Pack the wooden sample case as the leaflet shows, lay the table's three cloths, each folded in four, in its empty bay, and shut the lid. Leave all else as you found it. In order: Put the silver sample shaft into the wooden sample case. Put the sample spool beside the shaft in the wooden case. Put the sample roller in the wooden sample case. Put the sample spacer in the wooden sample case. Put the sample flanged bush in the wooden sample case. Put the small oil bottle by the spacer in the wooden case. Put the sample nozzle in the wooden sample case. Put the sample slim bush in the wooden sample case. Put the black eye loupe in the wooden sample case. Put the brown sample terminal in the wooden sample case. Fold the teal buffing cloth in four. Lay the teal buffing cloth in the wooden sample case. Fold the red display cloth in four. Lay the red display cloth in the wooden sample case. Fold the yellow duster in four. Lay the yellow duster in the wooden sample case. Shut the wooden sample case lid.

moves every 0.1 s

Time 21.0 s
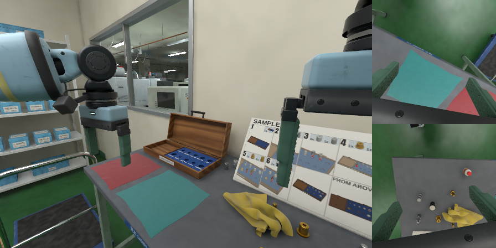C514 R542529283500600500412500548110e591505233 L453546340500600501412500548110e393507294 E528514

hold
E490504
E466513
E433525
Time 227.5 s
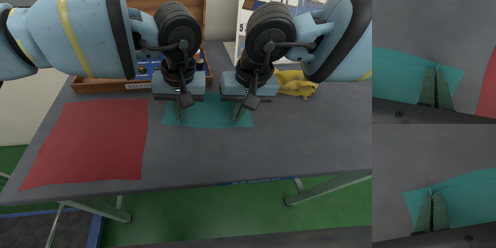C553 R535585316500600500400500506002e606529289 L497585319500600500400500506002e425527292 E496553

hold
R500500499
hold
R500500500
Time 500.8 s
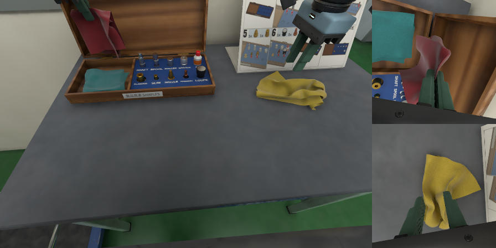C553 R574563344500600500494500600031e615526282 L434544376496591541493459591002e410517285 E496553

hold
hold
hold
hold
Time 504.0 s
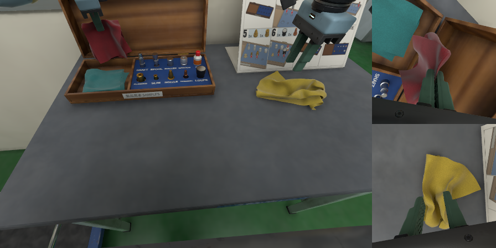C553 R574563344500600500494500600031e615526282 L434553382484591537463459584002e422520289 E496553

L499520498501499500500
L497518494502502501500
L495515489502505501500
L494511485503507501500
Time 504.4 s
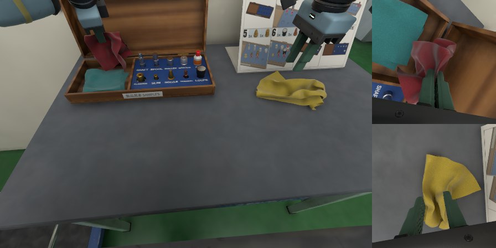C553 R574563344500600500494500600031e615526282 L433562379483590540467456584002e413523288 E496553

L493509484504509501500
L494509483504509501500
L496508484504508501500
L498508485504507501500
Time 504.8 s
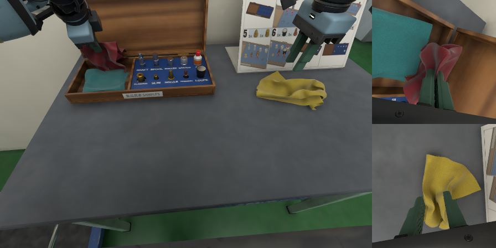C553 R574563344500600500494500600031e615526282 L431565372487587548478450584002e398525282 E496553

L498507485505507501500
L498507485505507501500
L499506487504506500500
L499505490503505500500
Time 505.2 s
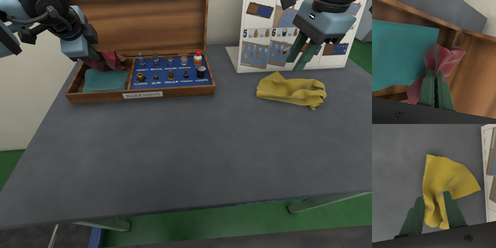C553 R574563344500600500494500600031e615526282 L430568366491583555486444582002e389528276 E496553

L500504493502503500500
L500503496502502501500
L500502498
hold
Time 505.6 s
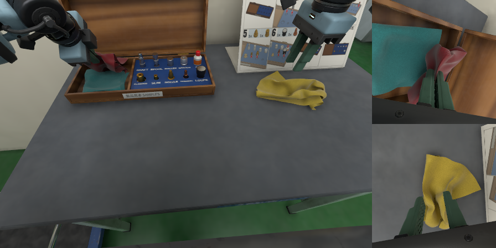C553 R574563344500600500494500600031e615526282 L430569364492582557489442581002e386529274 E496553

hold
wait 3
L500500498501501500500
L500501495502501500500
L500502492503501500500
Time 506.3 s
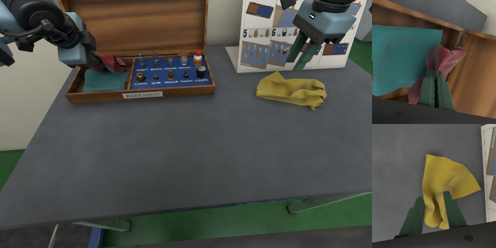C553 R574563344500600500494500600031e615526282 L430569363492581559490441580002e384529273 E496553

L501504489504502500500e490499491
L501505486505503500500
L502505483506503500500
L502507482506502501500
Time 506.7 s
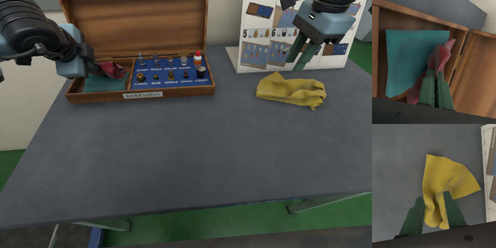C553 R574563344500600500494500600031e615526282 L431572356495576565493435575002e379530268 E496553

L502508482507501501500
L502509483507501501500
L502510484506501500500
L502510488505500500500
